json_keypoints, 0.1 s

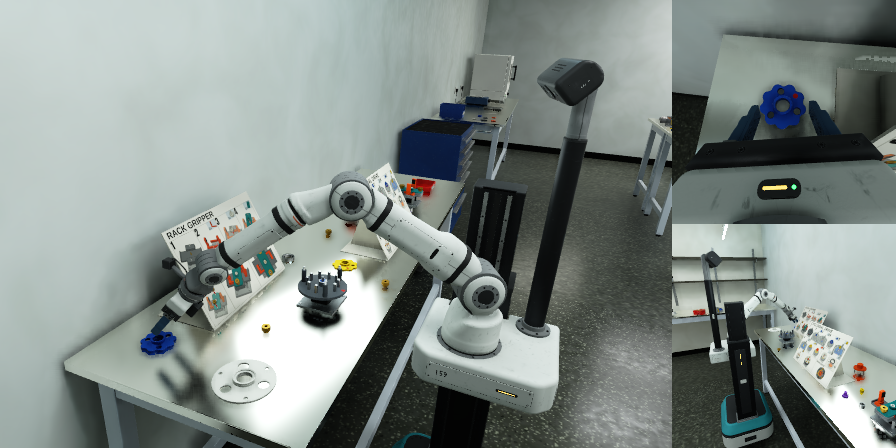R 388 -717 68, 13 -61 -78, -97 -23 1, 70. Base. Camera 1171 89 763, -85 -37 -36, -41 91 4
{"arm": {"points": [372.1, -643.8, 162.4, 432.4, -706.5, 68.1, 344.3, -726.9, 68.7]}, "base": [0.0, 0.0, 0.000]}

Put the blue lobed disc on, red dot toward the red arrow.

{"arm": {"points": [374.4, -648.5, 155.2, 431.3, -711.9, 60.9, 350.0, -730.7, 61.5]}, "base": [0.1, 0.0, 0.000]}
